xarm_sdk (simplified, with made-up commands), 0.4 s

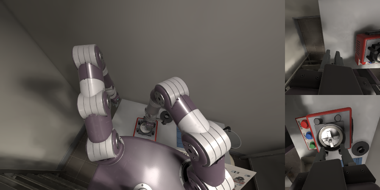R 299 51 201, 0 0 -100, 99 13 0, 48. L 368 341 251, 0 0 -100, -24 -97 0, 17. Base. Camera 12 24 965, 57 16 -81, 28 -96 0
right.set_servo_cartesian([298.9, 51.3, 200.7, -179.9, 0.0, 97.3])
right.set_gripper_position(432)
left.set_servo_cartesian([367.6, 341.4, 251.1, 179.9, 0.2, -14.0])
left.set_gripper_position(157)
base.move(0.0, 0.0, 0.0)

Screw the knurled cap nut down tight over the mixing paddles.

right.set_servo_cartesian([321.7, -52.8, 187.5, -179.9, 0.3, 83.8])
left.set_servo_cartesian([367.9, 340.6, 251.3, 180.0, 0.2, -14.0])
base.move(0.1, 0.0, 0.0)
